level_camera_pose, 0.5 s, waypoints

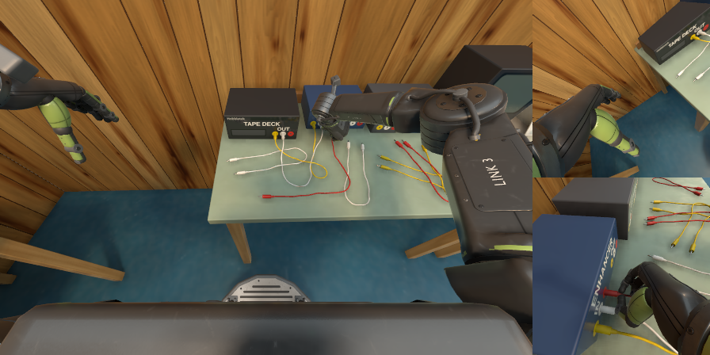R 253 486 590, -12 80 58, 96 24 -13, 0, tips 15 37 107, 19 53 108, 7 45 63, -10 43 56, -22 42 51. L -340 250 287, 0 100 1, 0 1 -100, 96, tips 15 12 123, 21 -106 124, 4 -106 125, -13 -107 122, -28 -104 102. Base. Head 0 54. Camera 1327, 0 81 59, 100 0 0
R563622398488580558596524487000t500500500i500500500m500500500r500500500l500500500 L415562322500600501500501400096t500500500i500500500m500500500r500500500l500500500 B500500500 E500500

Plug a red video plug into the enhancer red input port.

R563622397488581558596524487000t503507497i501493496l501500500 L415563322499600500500500400096 B500500501 E499500
